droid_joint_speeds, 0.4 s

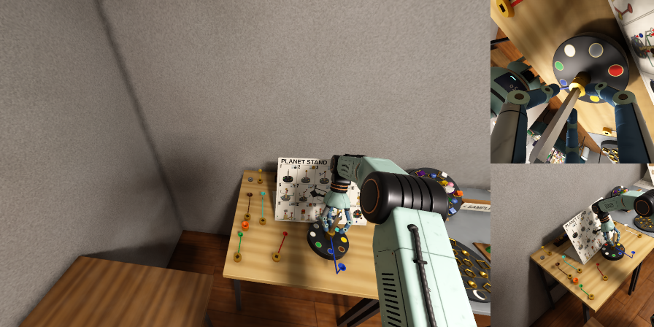R joints 7 53 63 -1 87 56, 506 -73 100, -49 2 -87, 39 -89 -24, 46, tips 0 -31 146, 27 15 146, -27 16 147. Torso joints 288. Base. Camera 58 221 733, 79 10 -61, 12 -99 0

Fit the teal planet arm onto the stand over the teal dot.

[0.00, -0.44, 0.13, 0.01, 0.09, -0.34, 0.68, 0.000, 0.000, 0.000, 0.000, 0.000, 0.000, 0.000, 0.000, 0.000, 0.000, 0.000, 0.000, 0.000]
